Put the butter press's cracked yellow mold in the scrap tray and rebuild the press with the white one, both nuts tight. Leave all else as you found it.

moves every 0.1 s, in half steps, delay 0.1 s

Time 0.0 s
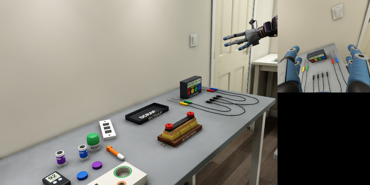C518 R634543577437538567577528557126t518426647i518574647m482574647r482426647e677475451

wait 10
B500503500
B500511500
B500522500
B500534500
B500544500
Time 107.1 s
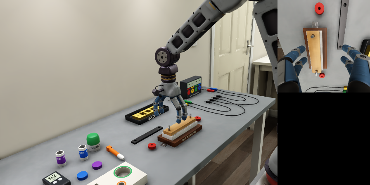C518 R524598469500600500431500573097t518443647i518556647m482556647r482444647e586482420

R400510508t500506500i500489498m500489499r500512498
R415534508t500507499i500488493m500489494r500512493
R440550505t500508500i500488489m500489490r500511489
R469548503t500508498i500489487m500489487r500510487
R491532501t500509494i500490490m500490489r500510490
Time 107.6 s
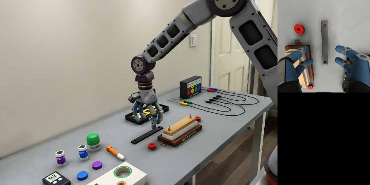C518 R502606470501600500431501573068t518453647i518537639m482538640r482463638e569491427

R500518500t500509491i500490494m500490493r500510494
Rt500509488i500497498m500495497r500504498
Rt500509489i500497499r500503499
Rt500509493i500497500m500496500r500503500
Rt500508497
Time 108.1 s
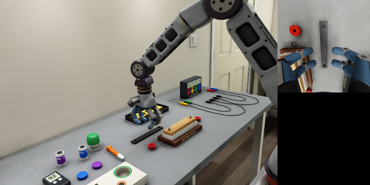C518 R502609470500600500431500573043t518468632i518527631m482528631r482473631e566492429

R500516500t500501503i500497499m500497499r500503499
R499536502t500503500i500487494m500487494r500513494
R501550503i500499500m500499500r500501500
R502550501t500503498i500502501m500502501
R503544499r500494503
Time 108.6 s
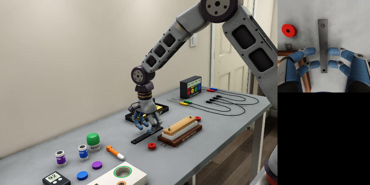C518 R502616471500600500431500573029t518474631i518519629m482520629r482480628e564494430

R500536500
R500520500
R500508500
hold
Rt500503501i500500501m500500501r500500501
Rt500506501i500496501m500496501r500504501
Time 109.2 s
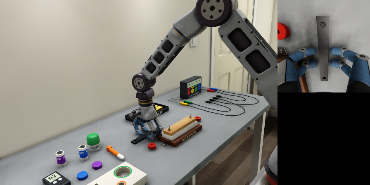C518 R502622471500600500431500573032t518475630i518524630m482524630r482476630e561497433

Rt500506500
Ri500495500m500495500r500505500
Rt500502500i500495500m500495500r500505500
Rm500496500r500504500
Rt500503497i500491496m500491496r500509496
Rt500511493i500480488m500480488r500520488
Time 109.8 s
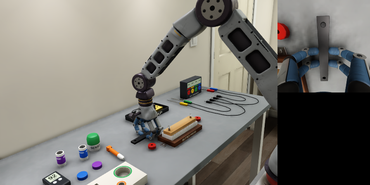C518 R502622471500600500431500573022t518482631i518519631m482519631r482481631e561497432

Rt500517489i500473481m500473481r500527481
Rt500515491i500477485m500477485r500524484
Rt500513492i500478487m500478487r500522486
Rt500512493i500480488m500480488r500521488
Rt500511494i500481489m500481489r500519489
Rt500509495i500483491m500483491r500518491
R500488500i500484491m500484491r500517491
R500470500i500484492m500484492
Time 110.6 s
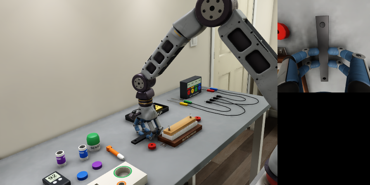C518 R502622471500600500431500573019t518482629i518517629m482517629r482483630e560497433

R506444500t500508495i500485492m500485492r500516492
R515424499r500515492
R542422497
R568436492i500486492
R588462489500502500500
